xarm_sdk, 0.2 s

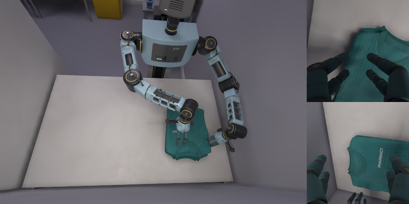R 570 59 251, 26 0 -97, -97 0 -26, 112, tips 19 -66 131, 19 66 131, -19 66 131, -19 -66 131. L 594 306 140, 5 -11 -99, 35 -93 12, 32, tips 18 24 131, 19 -24 131, -19 -25 131, -19 24 131. Base. Camera 767 -158 1056, -43 9 -90, 1 100 9
right.set_servo_cartesian([569.6, 58.7, 251.3, -164.8, -0.1, -90.1])
right.set_gripper_position(850)
right.move_thumb(19.0, -65.6, 130.7)
right.move_index(18.6, 66.0, 130.8)
right.move_middle(-18.6, 66.2, 131.2)
right.move_ring(-18.6, -66.1, 130.9)
left.set_servo_cartesian([593.7, 306.4, 140.2, 173.2, -0.6, 20.6])
left.set_gripper_position(245)
left.move_thumb(18.4, 24.0, 130.8)
left.move_index(18.6, -24.4, 130.9)
left.move_middle(-18.6, -24.6, 130.6)
left.move_ring(-18.6, 24.5, 130.6)
base.move(0.0, 0.0, 0.0)

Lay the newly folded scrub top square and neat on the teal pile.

right.set_servo_cartesian([569.6, 58.7, 251.2, -164.8, -0.1, -90.1])
right.move_index(18.6, 65.6, 130.8)
right.move_ring(-18.6, -65.4, 130.7)
left.set_servo_cartesian([594.4, 308.7, 124.1, 173.5, -0.2, 10.6])
left.set_gripper_position(246)
left.move_thumb(18.4, 24.2, 130.8)
left.move_index(18.6, -24.5, 130.7)
left.move_middle(-18.6, -25.0, 130.7)
left.move_ring(-18.6, 24.8, 130.7)
base.move(0.0, 0.1, 0.0)
